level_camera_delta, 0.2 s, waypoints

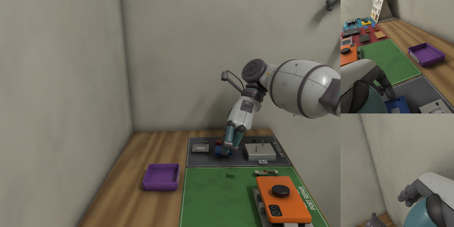R 542 -1 1003, -68 63 -37, -64 -26 72, 119, tips 21 -14 152, 30 130 154, 6 130 155. L 136 380 895, -38 92 8, 19 -1 98, 29, tips 24 -24 136, 25 -92 136, 8 -54 88. Camera 397, -2 28 96, 100 6 0

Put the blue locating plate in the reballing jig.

R500499500500500500500 L501473500500502500485t501482494i503516494m500500496
